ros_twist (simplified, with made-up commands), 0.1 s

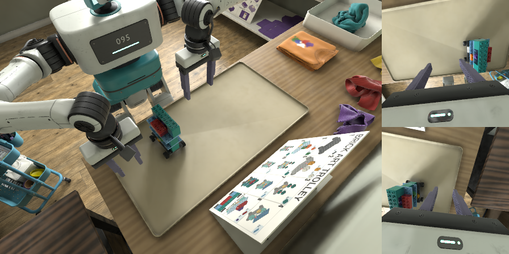R 494 -183 194, 0 0 -100, 8 -100 0, 48. L 389 137 224, 0 0 -100, 8 -100 0, 90. Base. Camera 804 -149 761, -47 27 -84, 56 83 -5

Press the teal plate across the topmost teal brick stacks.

finished: true
